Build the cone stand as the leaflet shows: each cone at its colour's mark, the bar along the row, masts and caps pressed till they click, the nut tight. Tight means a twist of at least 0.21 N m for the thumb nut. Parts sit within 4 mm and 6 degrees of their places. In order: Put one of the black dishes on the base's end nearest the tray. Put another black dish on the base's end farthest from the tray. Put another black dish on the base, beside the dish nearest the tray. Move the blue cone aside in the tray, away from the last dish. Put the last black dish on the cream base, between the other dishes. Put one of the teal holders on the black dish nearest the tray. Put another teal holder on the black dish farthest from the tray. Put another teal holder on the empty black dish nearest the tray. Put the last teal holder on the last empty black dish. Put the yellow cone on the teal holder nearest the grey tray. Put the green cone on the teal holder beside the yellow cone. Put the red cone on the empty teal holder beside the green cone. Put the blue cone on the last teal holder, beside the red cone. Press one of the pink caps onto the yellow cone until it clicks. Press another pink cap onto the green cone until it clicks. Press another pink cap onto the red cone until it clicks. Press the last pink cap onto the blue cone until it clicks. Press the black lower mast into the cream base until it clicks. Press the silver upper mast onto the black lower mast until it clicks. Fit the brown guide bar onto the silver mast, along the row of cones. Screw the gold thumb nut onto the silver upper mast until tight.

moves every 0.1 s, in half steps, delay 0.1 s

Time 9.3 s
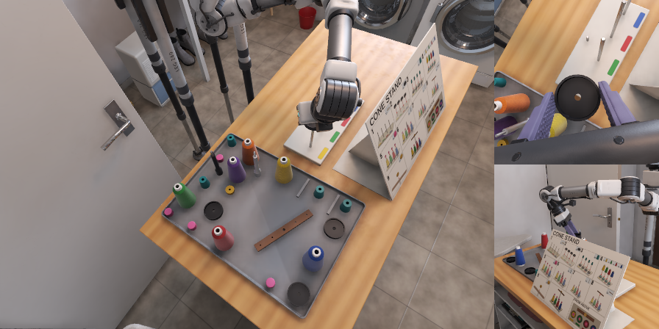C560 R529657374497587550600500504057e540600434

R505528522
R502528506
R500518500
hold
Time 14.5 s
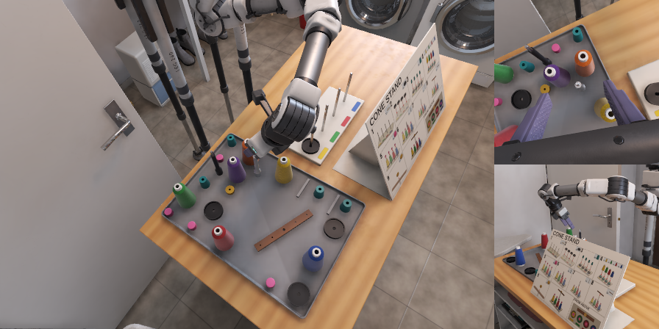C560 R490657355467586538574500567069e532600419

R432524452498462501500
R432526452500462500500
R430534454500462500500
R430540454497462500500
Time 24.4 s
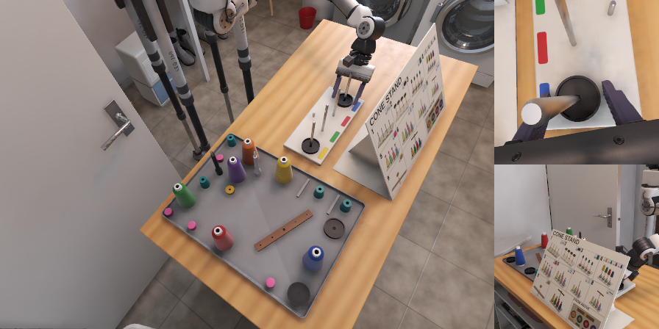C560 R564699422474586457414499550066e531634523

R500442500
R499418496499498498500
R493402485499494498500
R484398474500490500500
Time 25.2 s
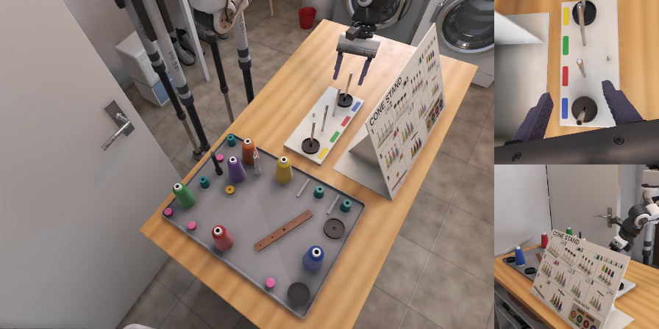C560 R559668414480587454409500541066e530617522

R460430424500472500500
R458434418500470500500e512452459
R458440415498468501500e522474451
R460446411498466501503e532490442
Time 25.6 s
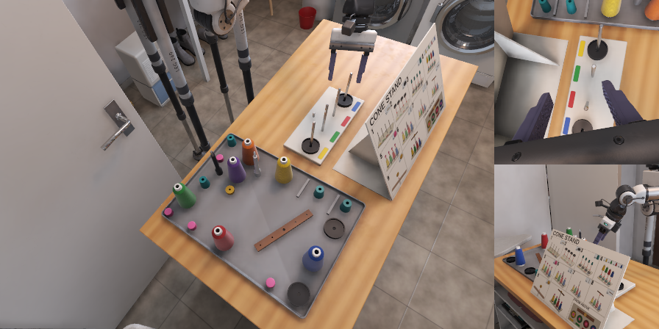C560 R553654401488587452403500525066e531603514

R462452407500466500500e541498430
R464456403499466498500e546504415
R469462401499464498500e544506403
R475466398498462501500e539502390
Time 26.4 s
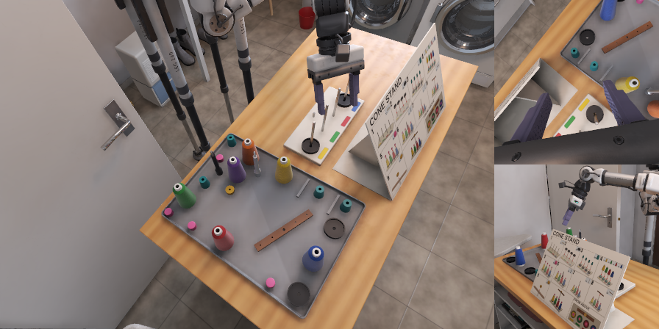C560 R539637362512587452403499476069e545601475

R497500390499462498500e495510366
R502508389500462500500e482500372
R506522394500462500500
R508532397499464498500
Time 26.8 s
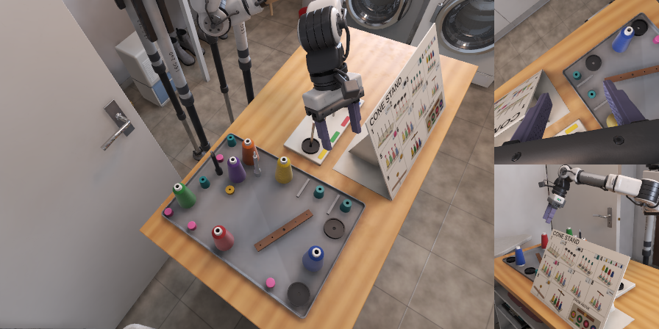C560 R538636336526587458415500448069e545602447

R510550406499468498500
R509566414499472498500
R510584434500478500500
R509598454500484500500
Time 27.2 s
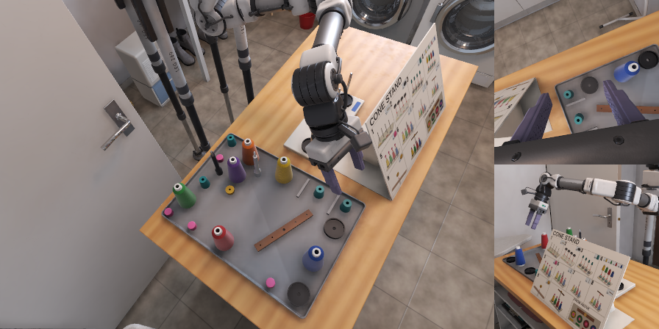C560 R539645316535587465429500429069e537604425

R506610476499490498500
R505614491499496498500
R503614500
R501612502
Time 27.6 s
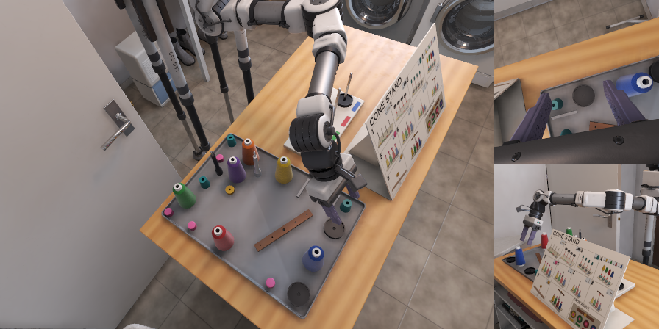C560 R540667309538587468436500424069e536614417

R500606500
R500596500
R501570502
R501544502
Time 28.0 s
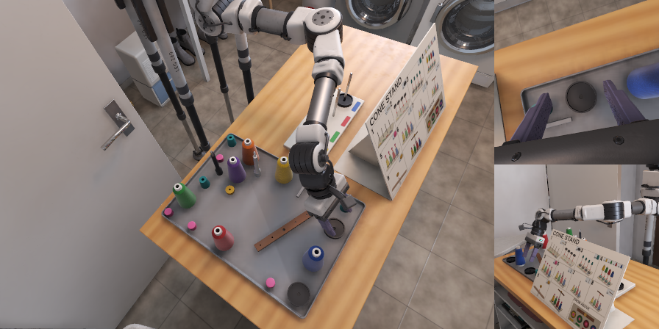C560 R540688309538587468435500424069e537625416

R500518500
hold
hold
hold
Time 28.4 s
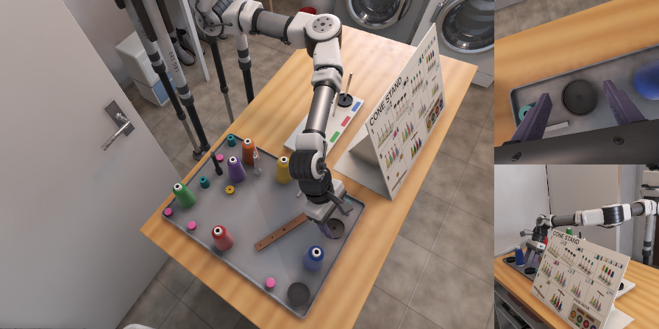C560 R540694310538587468435500424069e537628416

R500508500
R500520500
R500532500
R500538500
R500532500
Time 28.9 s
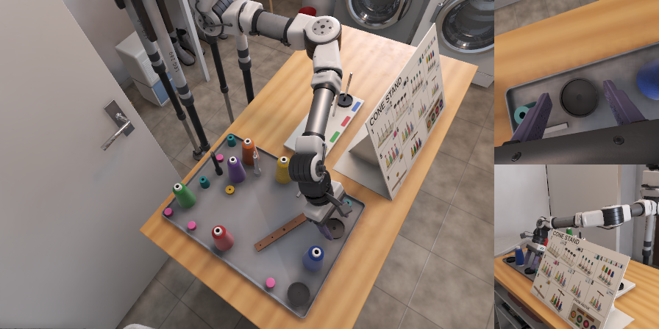C560 R540698310538587468435500424069e537629415

R500522500500500500460
R500510500500500500460
R500506500500500500460
hold
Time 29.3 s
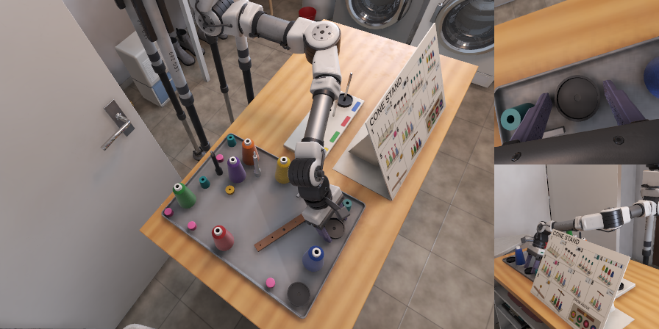C560 R540703310538587468435500424069e537632415

R500500500500500500460
R500500500500500500490
R500500500500500500490
R500500500500500500490
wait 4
R500488500
R500472500
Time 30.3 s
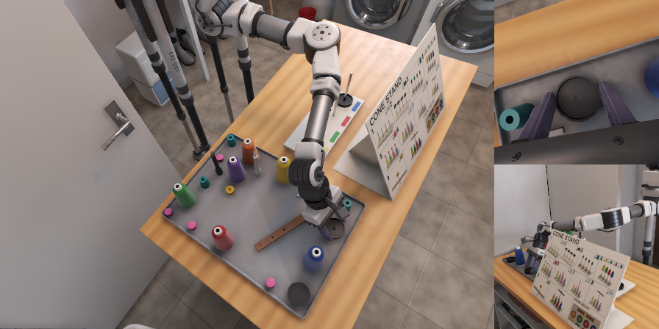C560 R540703310538587468435500424057e537632415

R500446500
R501424502
R500404503
R501394507
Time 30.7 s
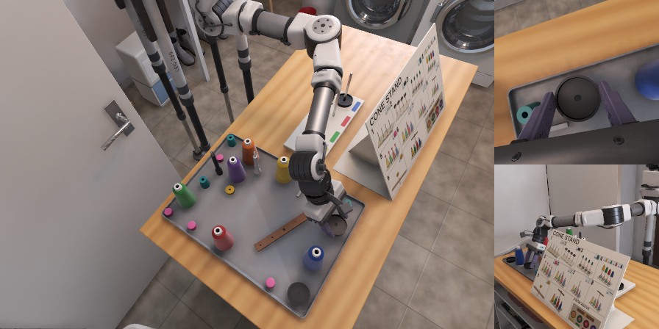C560 R540693310538587468435500424057e538627416

R500392516500496500500
R500396526500494500500
R501400538500492500500
R502404550501492502500
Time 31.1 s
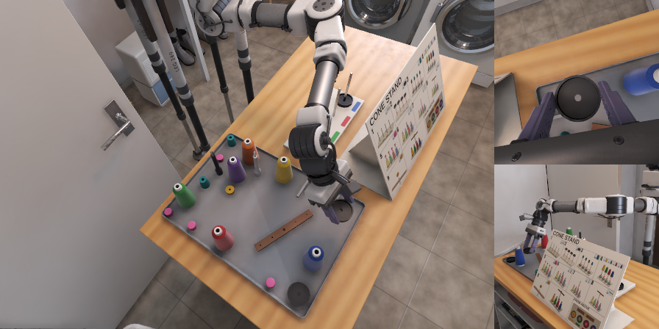C560 R540674312539587468436500423057e538616420

R504412561501490502500
R503418570500486500500
R503426578502484499500e513470557
R503432586503484500500e517486558
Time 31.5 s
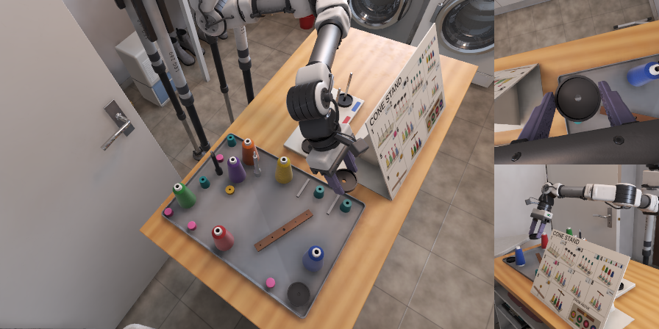C560 R541653325541587471443499418057e540605430

R506440591501484502500e517486564
R505448597500482500500
R505458603500480500500
R504466606501480502500
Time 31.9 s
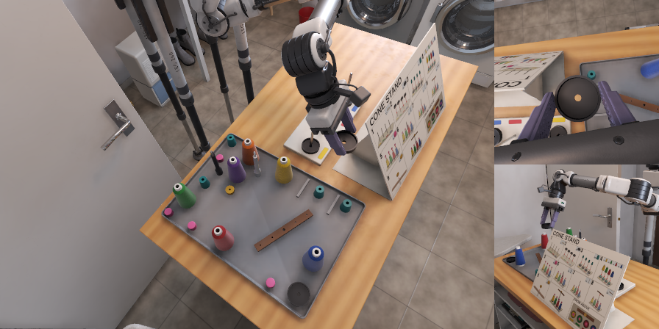C560 R542640343544586475452499412057e543601443

R506478607501480502500
R505490610503480500500
R505504610503480500500
R504518606500480500500
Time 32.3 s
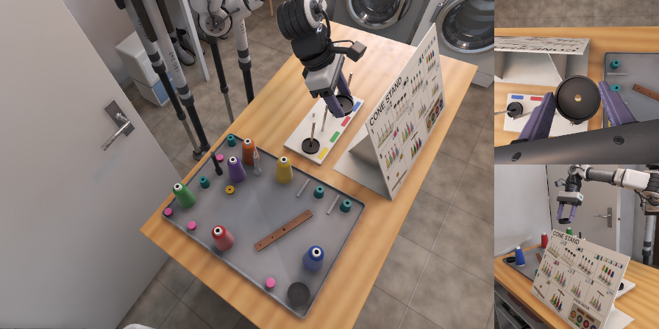C560 R542634365547587482465500406057e544597461

R504538596500480500500
R504554583501484502500
R504574567501488502500
R502586553501490502500e510544544
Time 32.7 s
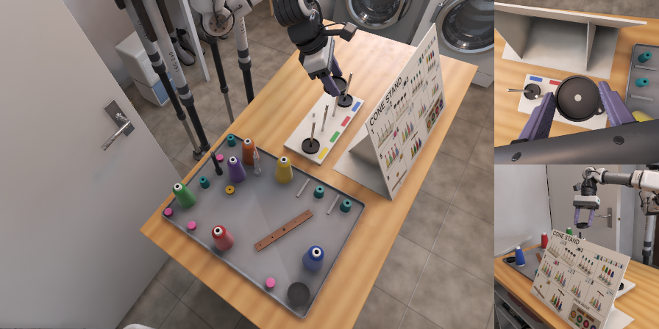C560 R543641385549586488477500403057e544599477

R500590534
R500586518500496500500e506522513
R501566507e501506504
R500540503
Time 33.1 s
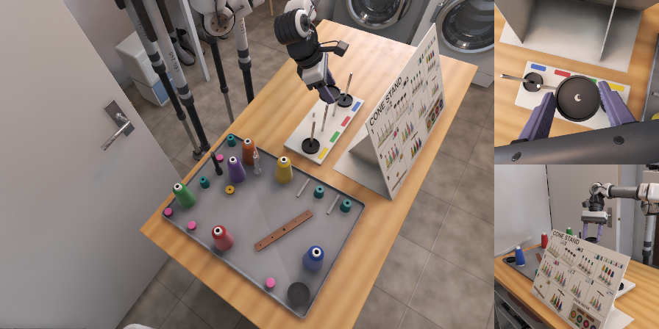C560 R543659393549587491482500402057e546606483

R498518501
hold
hold
R500500500
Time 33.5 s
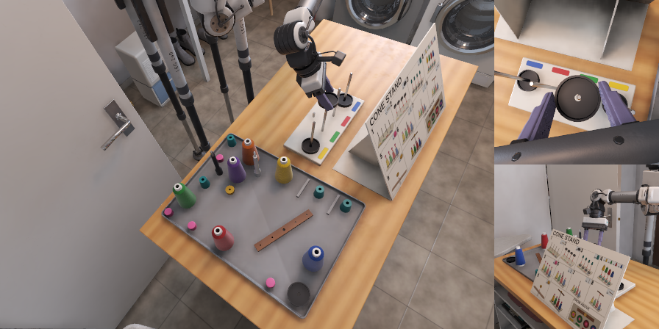C560 R543664393549587491482500402057e546607483

hold
R502504499
R500506500
R500512500
R500514500
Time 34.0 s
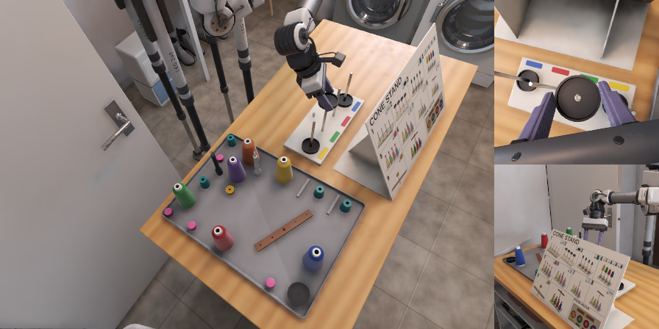C560 R543665393549587491482500402057e546607483

R500516500
R500518500
R500526500
R500534500
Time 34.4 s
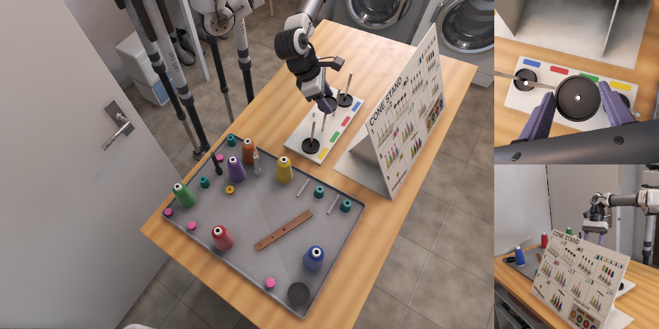C560 R543669393549587491482500402057e546609483

R500548500
R500562500
R500568500
R500568500
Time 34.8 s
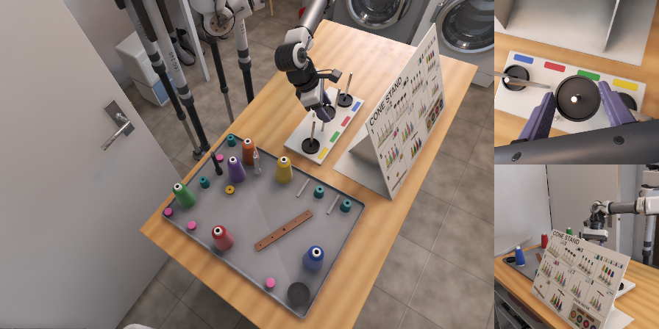C560 R543679393549587491482500402057e548613482

R500568500
R500568500
R500558500
R500546500
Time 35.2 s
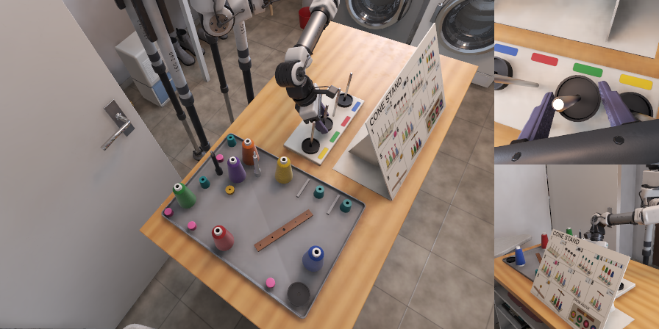C560 R543693393549587491482500402057e550620479

R500530500
R500518500500500500510
R500510500500500500509
hold
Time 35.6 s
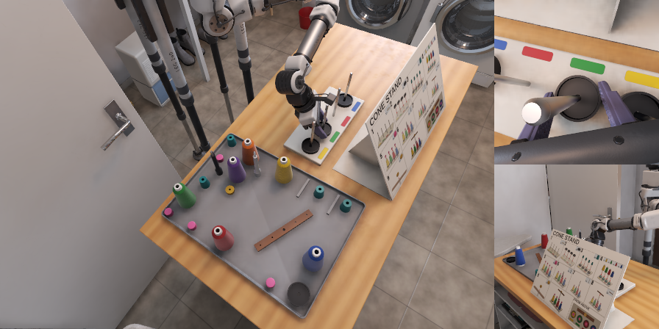C560 R543699393549587491482500402057e550624478

hold
hold
hold
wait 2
R500488500
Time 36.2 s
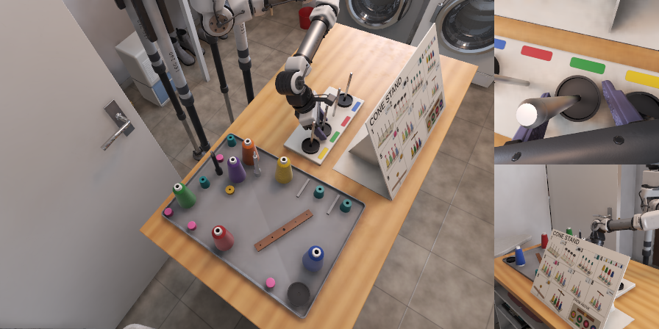C560 R543700393549587491482500402066e550625478

R500472500
R500444500
R500420500
R499402498
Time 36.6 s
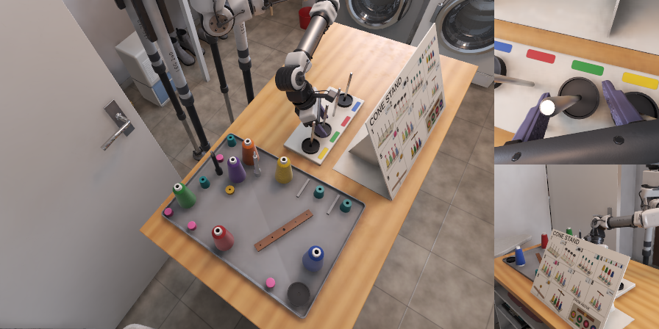C560 R543694393549587491482500402066e550622479

R498398494
R496404480
R493414464
R489424439501502502500
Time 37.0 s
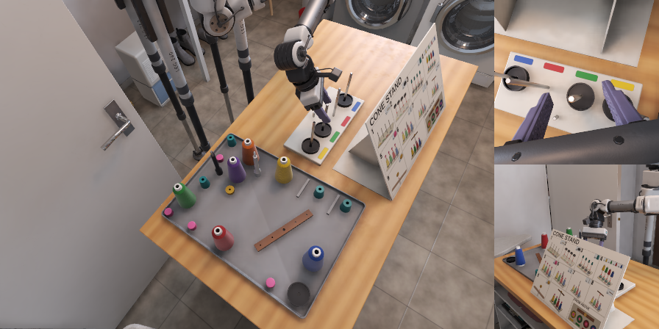C560 R543673391549587491482500402066e548611480

R485432422500502500497
R483444408500502500500
R479456400500502500496
R478466396500502500500
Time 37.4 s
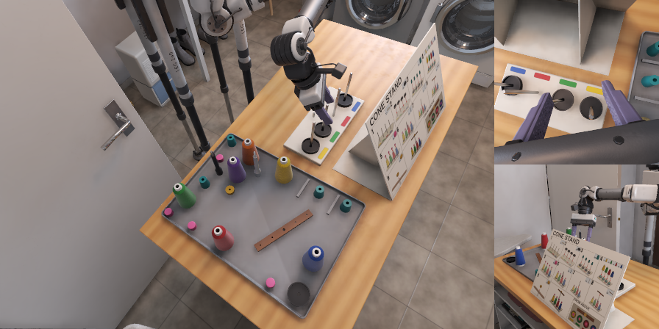C560 R540659377549587491481500402063e547605465

R479472393499504498500
R480480392
R479486390499504498496
R479492390
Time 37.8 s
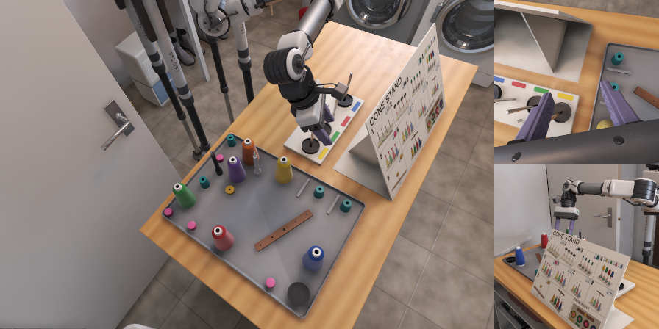C560 R536653355549587490479500402062e544602444

R479498390
R479502390498502501500
R479506390498504501497
R480512392499504498500
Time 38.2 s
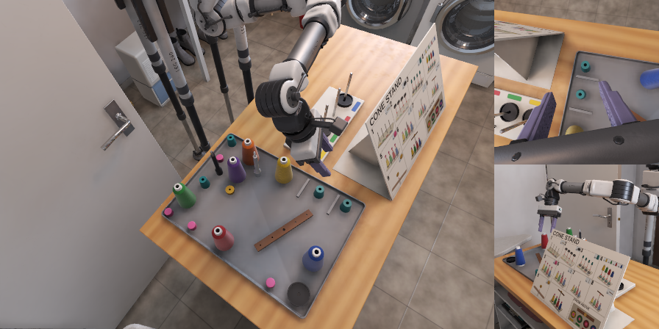C560 R531652332548587490478501402058e536603423

R480518392499504498500
R479524390
R482530393499504498500
R482540400
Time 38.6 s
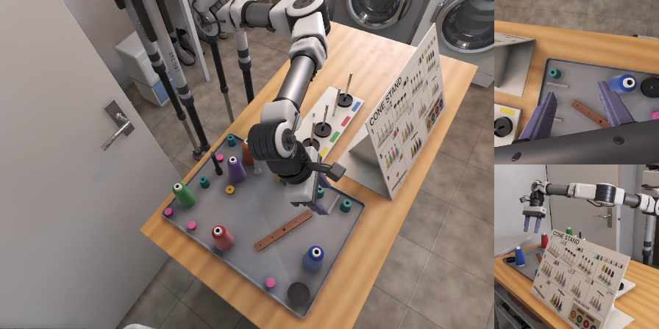C560 R527655310548587489476501403055e523608403

R484548409
R488558432499502498500
R493560454
R499554477
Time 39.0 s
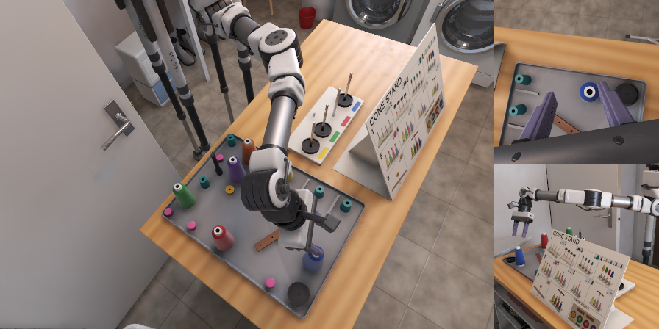C560 R523664291548587488474501403055e507617388

R501538492
R502520499
hold
hold
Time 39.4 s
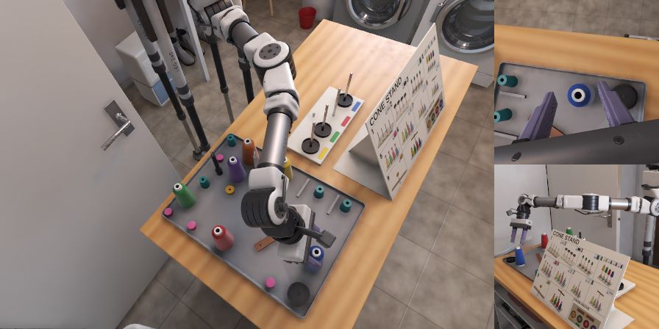C560 R523673288548587488474501403055e504621386

hold
R503508500
R503518500
R500534500
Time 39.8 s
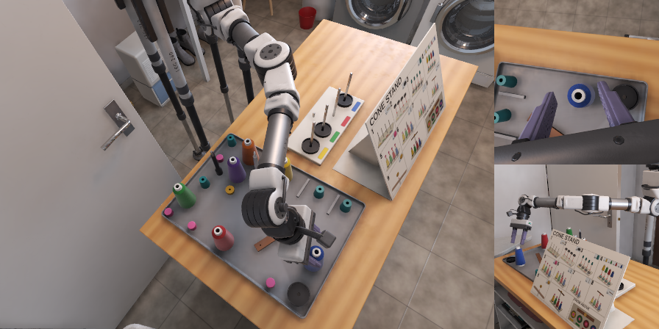C560 R523674289548587488474501403055e505622386

R500544500
R500548500
R500544500
R500530500
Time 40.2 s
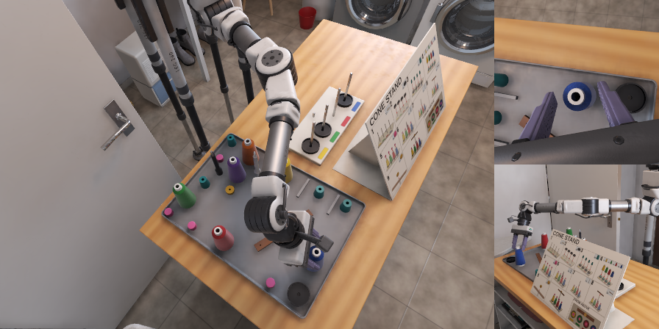C560 R523683289548587488474501403055e505626386

R500520500500500500460
R500510500500500500460
R500506500500500500460
R500500500500500500460
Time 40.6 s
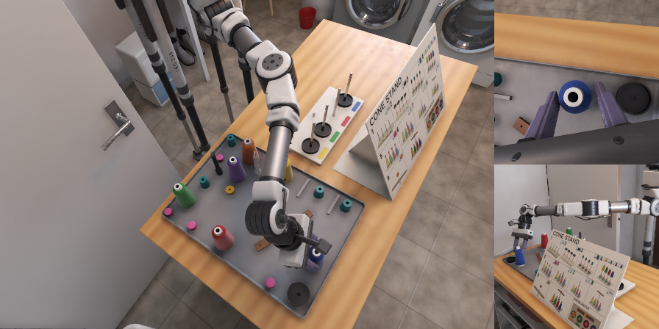C560 R523686289548587488474501403041e505628386

R500500500500500500490
R500500500500500500490
R500500500500500500490
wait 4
R500490500
R501476504
R509462521
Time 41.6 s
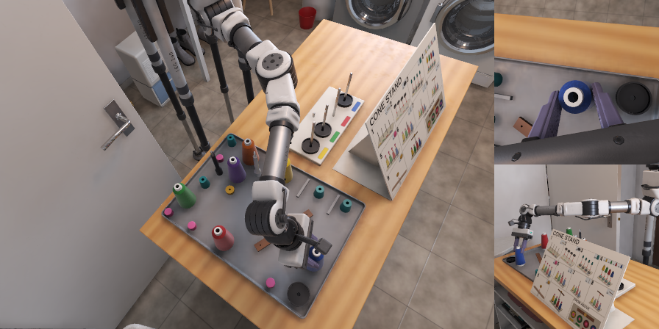C560 R523686289548587488474501403040e505628386

R518458540
R530466564
R534480578
R533500574
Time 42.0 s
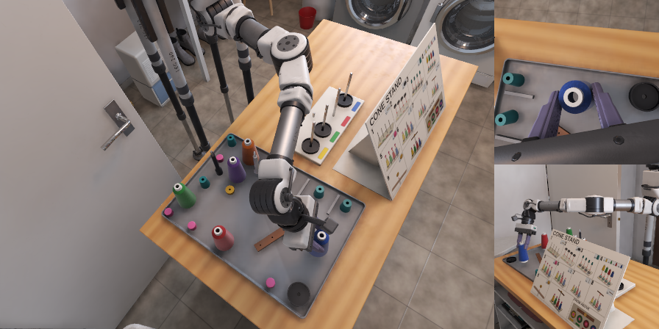C560 R527678298549586487474500403040e515622392

R523516556
R513532531
R505538512
R501534504
